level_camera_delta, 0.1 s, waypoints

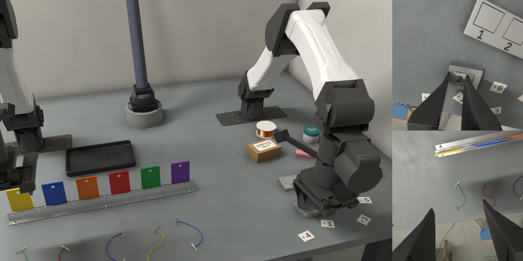R -319 454 521, 3 100 -6, 96 -1 29, 75. L 227 560 618, 0 100 2, 92 0 40, 24. Camera 582, 0 53 85, 100 -1 0

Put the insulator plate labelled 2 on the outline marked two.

R500500500 L496500499498499499498
